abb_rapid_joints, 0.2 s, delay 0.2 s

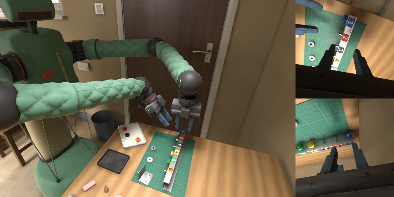R joints 101 23 -107 107 -128 70 -90, 834 64 93, 67 6 -74, -9 100 0, 35. L joints 96 22 -95 76 96 -88 -24, 919 30 117, 0 0 -100, 98 20 0, 43. Torso joints 507. Camera 1055 -538 580, -42 76 -50, 88 48 0
T_ROB_R: MoveAbsJ [100.6,23.2,-106.7,106.8,-128.5,69.9,-90.1], vmax, fine, tool0;
T_ROB_R: g_MoveTo 34.7;
T_ROB_L: MoveAbsJ [96.1,22.1,-95.2,76.3,95.7,-88.1,-24.4], vmax, fine, tool0;
T_ROB_L: g_MoveTo 42.7;
Set_torso [507.3];

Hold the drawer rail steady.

T_ROB_R: MoveAbsJ [98.5,21.2,-107.7,104.2,-133.7,68.4,-88.6], vmax, fine, tool0;
T_ROB_L: MoveAbsJ [94.7,19.9,-95.2,74.1,94.7,-87.6,-30.0], vmax, fine, tool0;
